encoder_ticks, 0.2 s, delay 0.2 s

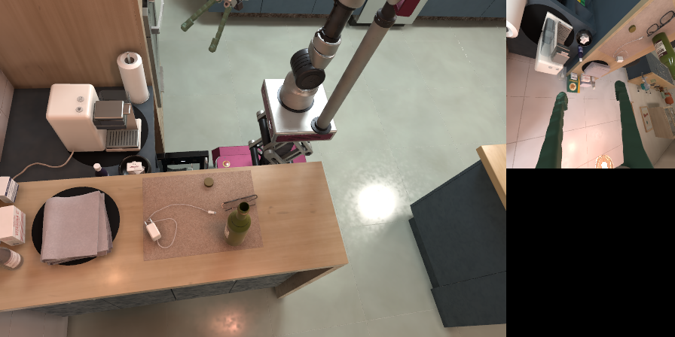R joints 0 -12 -13 116 51 53 96, 433 59 1441, 61 53 -59, -70 71 -8, 96. Torso joints 314. Camera 504 901 2219, -20 -43 -88, -98 15 14
2045,1907,1901,3363,2629,2648,3145,96,314

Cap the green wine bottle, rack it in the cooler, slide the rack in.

1878,2009,1936,3341,2743,2582,3067,96,314
